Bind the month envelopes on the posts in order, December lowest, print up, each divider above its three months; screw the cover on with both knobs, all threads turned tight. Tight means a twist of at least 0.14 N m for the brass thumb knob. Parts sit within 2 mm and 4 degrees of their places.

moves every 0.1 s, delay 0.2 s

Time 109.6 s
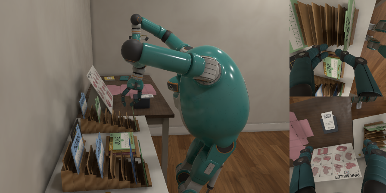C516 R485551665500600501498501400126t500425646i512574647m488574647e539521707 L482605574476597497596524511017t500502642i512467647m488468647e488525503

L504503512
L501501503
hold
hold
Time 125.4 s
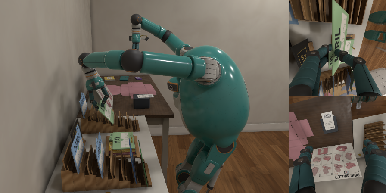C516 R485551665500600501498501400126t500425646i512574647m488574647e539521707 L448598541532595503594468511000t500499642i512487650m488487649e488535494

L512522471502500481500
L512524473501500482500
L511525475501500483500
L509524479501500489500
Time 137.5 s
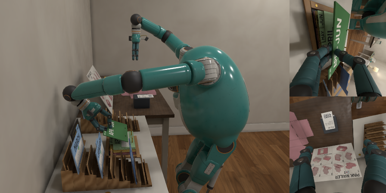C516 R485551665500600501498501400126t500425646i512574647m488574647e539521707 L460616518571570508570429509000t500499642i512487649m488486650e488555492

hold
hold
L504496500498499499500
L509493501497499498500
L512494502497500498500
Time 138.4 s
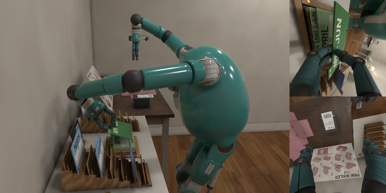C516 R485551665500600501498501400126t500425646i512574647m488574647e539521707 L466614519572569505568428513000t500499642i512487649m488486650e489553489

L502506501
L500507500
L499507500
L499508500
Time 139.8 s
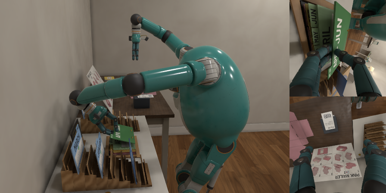C516 R485551665500600501498501400126t500425646i512574647m488574647e539521707 L467621519573568505567427514000t500499642i512487649m488486650e490557488

hold
hold
Lt500505499i500488500m500487500
Lt500508499i500490499m500489500
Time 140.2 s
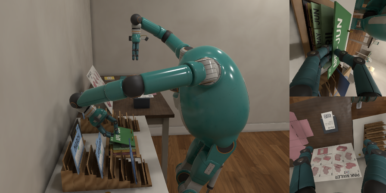C516 R485551665500600501498501400126t500425646i512574647m488574647e539521707 L467623519573568505567427514000t500499642i512487649m488486650e490558489

Lt500511499i500491498m500489499
Lt500504500i500488499m500486500
Lt500498501i500488501m500493501
Lt500495501i500492502m500497501
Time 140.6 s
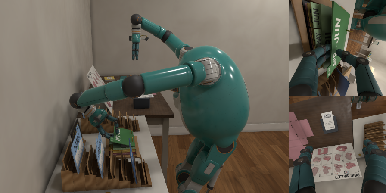C516 R485551665500600501498501400126t500425646i512574647m488574647e539521707 L467623519573568505567427514011t500506641i512479648m488476650e490558488

Lt500496501
Lt500497500
Lm500501500
hold
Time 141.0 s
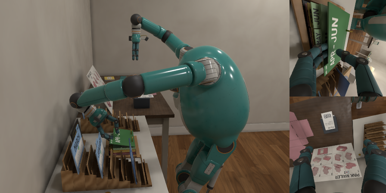C516 R485551665500600501498501400126t500425646i512574647m488574647e539521707 L467623519573568505567427514018t500504642i512468649m488469650e490558488

hold
L491495498500500503500
L482489495500500506500
L481481488499501511500e502477492
L486474479498501515500i500500499m500499499
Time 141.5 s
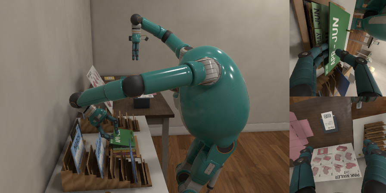C516 R485551665500600501498501400126t500425646i512574647m488574647e539521707 L466622519572569505568428514016t500502642i512468650m488470650e489558489

L489469473499501518500i500500498m500498498
L491469472499500518500i500499498m500498497
L492468472499500518500i500499498
L492468472499501518500
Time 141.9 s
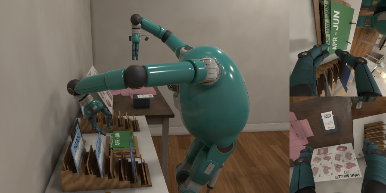C516 R485551665500600501498501400126t500425646i512574647m488574647e539521707 L459612511556583503582444514015t500502642i512469649m488470649e493546480

L491469471499501518500m500499499
L491471469498501518500
L491475467498500518500
L490480465499500518500
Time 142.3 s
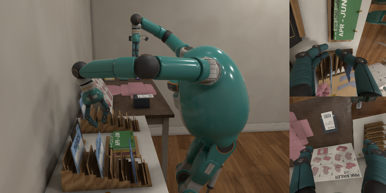C516 R485551665500600501498501400126t500425646i512574647m488574647e539521707 L455599498531595501594469514016t500502642i512468647m488468647e504534466

L488486463499501518500
L488491461499501518500
L488495460499501518500e530493481
L488499459499501517500
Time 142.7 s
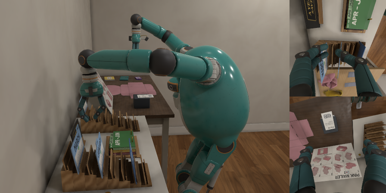C516 R485551665500600501498501400126t500425646i512574647m488574647e539521707 L450590483504600499599496513017t500502642i512468647m488468647e516529455

L487502459499500515500
L487505460499500513500
L488504467499500508500
L492504476
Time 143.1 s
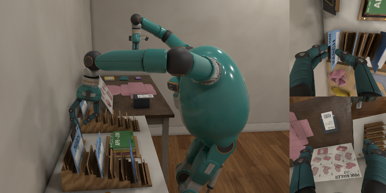C516 R485551665500600501498501400126t500425646i512574647m488574647e539521707 L444589465479598497597521512017t500502642i512468647m488468647e528528448

L496503488
L498501496
hold
hold
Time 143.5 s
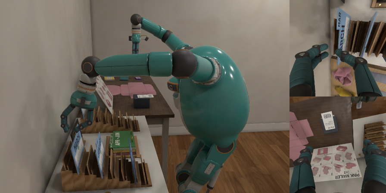C516 R485551665500600501498501400126t500425646i512574647m488574647e539521707 L440591454473596496595528512017t500502642i512468647m488468647e530529447

hold
L502507500
L503514500
L503518500
L503519500
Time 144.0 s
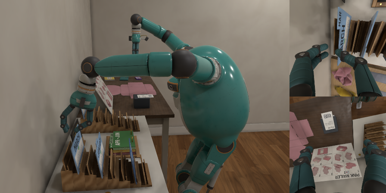C516 R485551665500600501498501400126t500425646i512574647m488574647e539521707 L440592454472596496595528512017t500502642i512468647m488468647e530529447

L503519500
L503515500
L502508501
hold
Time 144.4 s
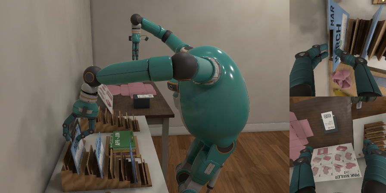C516 R485551665500600501498501400126t500425646i512574647m488574647e539521707 L442600454472596496595528512017t500502642i512468647m488468647e531531446

L500500500
hold
Lt500495497i500509500m500509500
Li500509502m500509502
Li500509502m500509502
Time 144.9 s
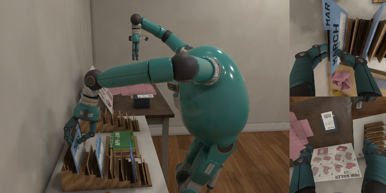C516 R485551665500600501498501400126t500425646i512574647m488574647e539521707 L442602454472596496595528512016t500502642i512468647m488468647e531532446

Li500511501m500511501
Li500513499m500513499
Li500514498m500514498
Li500514497m500514497
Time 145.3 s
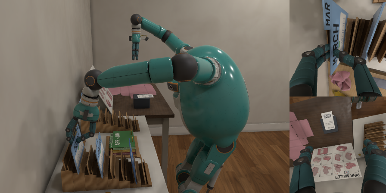C516 R485551665500600501498501400126t500425646i512574647m488574647e539521707 L442602454472596496595528512000t500497639i512480649m488480649e531532446

Li500515496m500515496
L500501500500501500500i500515495m500515495
Lt500496499m500513496
Lt500493498
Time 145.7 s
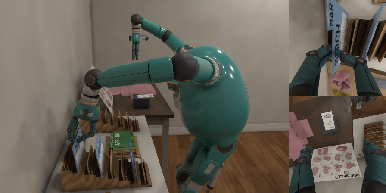C516 R485551665500600501498501400126t500425646i512574647m488574647e539521707 L442602454472596496595528511000t500500640i512487648m488487648e531532446

Lt500490498
hold
L501501500
L499492500
L496480502
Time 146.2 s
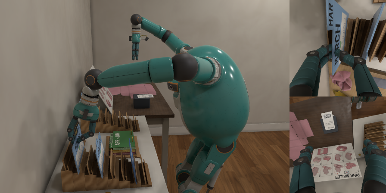C516 R485551665500600501498501400126t500425646i512574647m488574647e539521707 L442601454472596496595529511000t500499642i512486649m488486649e531532446

L492467511
L491462522501500499500
L492463532501500494500e479489514
L495469538501500488500
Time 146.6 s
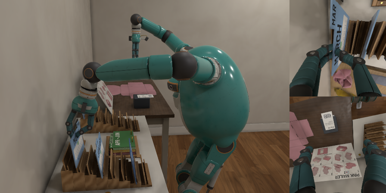C516 R485551665500600501498501400126t500425646i512574647m488574647e539521707 L440593456472596496595528511000t500500643i512486649m488486650e530530447

L502479542501500484500
L510489545502500482500
L516497545502500481500
L519502543502500481500
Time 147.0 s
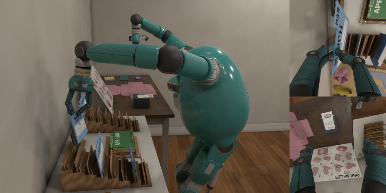C516 R485551665500600501498501400126t500425646i512574647m488574647e539521707 L439580471487599498598513511000t500500643i512486649m488486650e519526454

L520505543502500481500
L521506543502500482500
L521508543502500482500e480504522
L520511541502500481500e480506524
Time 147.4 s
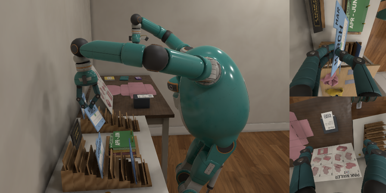C516 R485551665500600501498501400126t500425646i512574647m488574647e539521707 L447580491515599502598485512000t500500643i512487649m488486650e508527464

L518519538502500481500
L516530533502499481500
L511539524503499481500
L506545515503500482500
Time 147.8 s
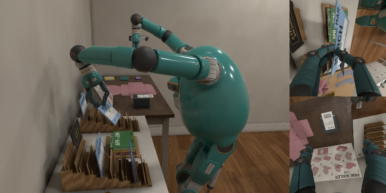C516 R485551665500600501498501400126t500425646i512574647m488574647e539521707 L456585509542591504590458511000t500500643i512487649m488486650e499530474

L503549509502500484500
L501548505502500486500
L501538503501500491500
L501527502
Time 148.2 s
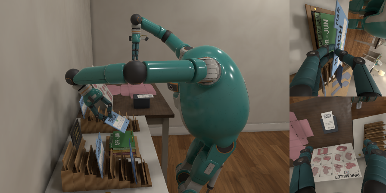C516 R485551665500600501498501400126t500425646i512574647m488574647e539521707 L460604517564576508575435510000t500501643i512487649m488486650e490546485

L500514501
hold
hold
hold
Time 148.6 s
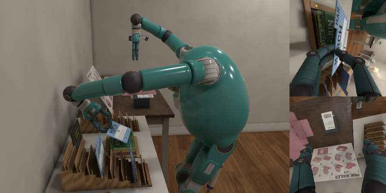C516 R485551665500600501498501400126t500425646i512574647m488574647e539521707 L461616518570570509570429509000t500501643i512487649m488486650e488555492

hold
L499498499501497500500
L499497498502493500500
L498497498503492500500
L498497499503492500500
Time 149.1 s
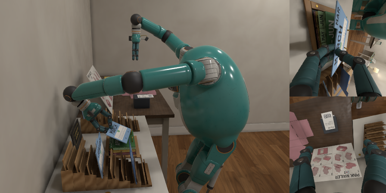C516 R485551665500600501498501400126t500425646i512574647m488574647e539521707 L460616518570571510570429510000t500501643i512487649m488486650e488555491

L498496499502492500500
L498497498502493499500
hold
L500500500500499500500
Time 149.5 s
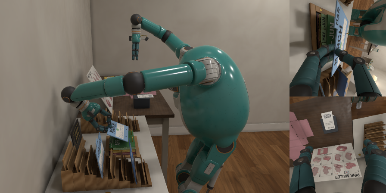C516 R485551665500600501498501400126t500425646i512574647m488574647e539521707 L459614518568570521569429516000t500501643i512487649m488486650e490555487

hold
L500499500
hold
hold
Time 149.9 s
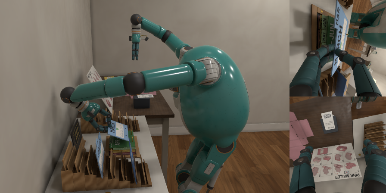C516 R485551665500600501498501400126t500425646i512574647m488574647e539521707 L459614518568570524568428517000t500501643i512487649m488486650e490555486

hold
L503499500501500498500
L507498500501500496500
L510500500501499496500
L512501501501499496500e503498492
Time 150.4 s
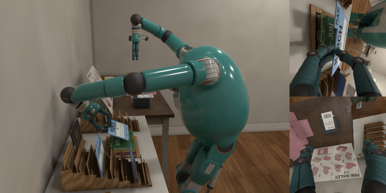C516 R485551665500600501498501400126t500425646i512574647m488574647e539521707 L460613518569568525566427517000t500501643i512487649m488486650e490555486

L511502501500500497500
L508502501
L505504501
L502506500
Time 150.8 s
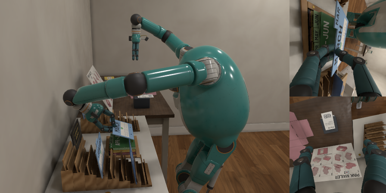C516 R485551665500600501498501400126t500425646i512574647m488574647e539521707 L465614518572565525563424517000t500501643i512487649m488486650e491555483

L500507499
L499507500
L499508500
L500508500
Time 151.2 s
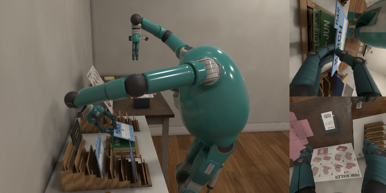C516 R485551665500600501498501400126t500425646i512574647m488574647e539521707 L466616518572565525563424517000t500501643i512487649m488486650e492556483

L500505500
hold
hold
L500500500
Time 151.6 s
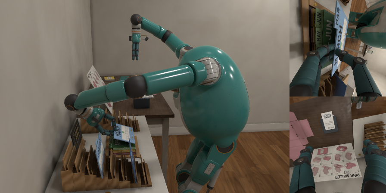C516 R485551665500600501498501400126t500425646i512574647m488574647e539521707 L465619518572565525563424517000t500501643i512487649m488486650e492558484

hold
hold
L500505500
L500509500
L500507500
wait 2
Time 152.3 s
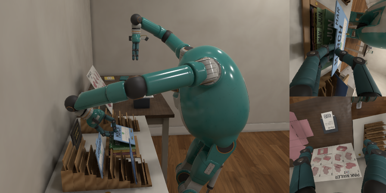C516 R485551665500600501498501400126t500425646i512574647m488574647e539521707 L466621518572565525563424517000t500501643i512487649m488487650e492559484

Lt500502498i500491500m500491500
Lt500503497i500489500m500489500
Lt500505496i500490499m500490499
Lt500503498i500488500m500487500
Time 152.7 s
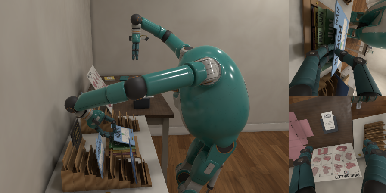C516 R485551665500600501498501400126t500425646i512574647m488574647e539521707 L466621518572565525563424517001t500501642i512483649m488483649e492559484

Lt500500501i500490500m500490500
Lt500498502i500493501m500494501
Li500498501
hold
